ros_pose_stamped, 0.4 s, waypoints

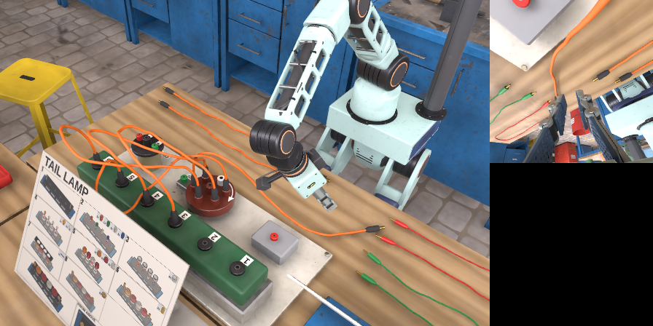R 451 111 108, -50 22 -84, -42 -91 1, 21. Base. Camera 1143 438 905, -57 -47 -68, -65 76 2
pose: {position: {x: 0.4506, y: 0.1110, z: 0.1076}, orientation: {x: -0.935, y: 0.207, z: 0.281, w: 0.058}}
gripper: {position: 0.0210}
base: {forward: 0.0000, left: 0.0000, turn_left: 0.000}

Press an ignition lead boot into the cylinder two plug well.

pose: {position: {x: 0.4290, y: 0.1637, z: 0.0636}, orientation: {x: -0.869, y: 0.314, z: 0.360, w: 0.128}}
base: {forward: -0.0005, left: 0.0003, turn_left: 0.000}
